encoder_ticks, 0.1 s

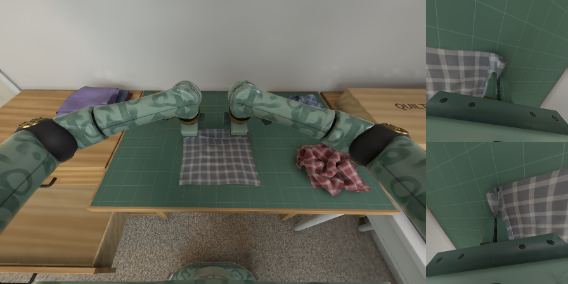R joints 79 22 -77 92 83 -103 9, 583 -77 841, 35 1 -94, -94 0 -35, 3. L joints 81 22 -80 92 85 -102 10, 579 71 840, 34 0 -94, 94 -1 34, 4. Torso joints 254. Base. Head 0 52. Camera 178 0 1281, 62 0 -78, 0 -100 0
2946,2300,1172,3094,2995,871,2151,3,2973,2293,1133,3092,3011,886,2160,4,254,0,0,2048,2049,2635

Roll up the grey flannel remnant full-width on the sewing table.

2920,2333,1145,3202,2860,878,2233,0,2949,2330,1106,3205,2874,895,2244,0,254,0,0,2048,2049,2636
